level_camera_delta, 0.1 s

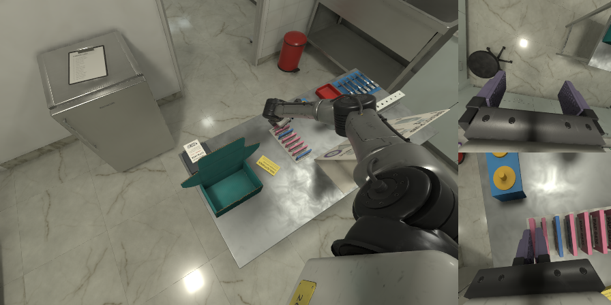R 259 801 608, 46 83 30, 53 1 -85, 7. L -396 367 -335, -11 96 25, 81 -6 58, 94. Base. Head -54 62. Camera 874, 0 88 48, 100 0 0

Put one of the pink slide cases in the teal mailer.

R519485454500484501493 L500500499500500500500 B500500500 E500500
